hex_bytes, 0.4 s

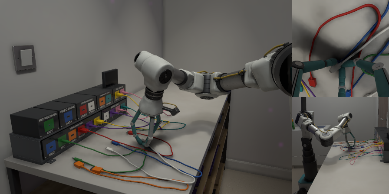R -12 380 797, -17 94 28, -74 7 -67, 9, tips 0 -15 199, 6 5 197, -6 8 198. Base. Camera 393, 0 25 97, 100 1 0

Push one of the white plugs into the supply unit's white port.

7F28097CA800800800DEE80077D8288A385F83373986682D800800800
